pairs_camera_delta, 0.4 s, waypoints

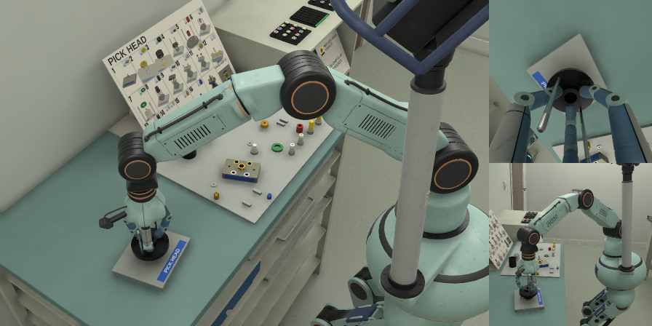R -215 169 1196, -2 72 69, -13 -69 71, 30, tips 0 -23 147, 20 13 147, -19 12 146. Base. Camera 1041, 1 -71 -70

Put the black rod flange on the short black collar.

position x=+0 y=-2 z=-2 grip=+3 thumb thumb_x=+0 thumb_y=-2 thumb_z=-1 index index_x=+0 index_y=+0 index_z=-1 middle middle_x=-1 middle_y=+0 middle_z=-1 | base forward=+0 left=+0 turn_left=+0.0
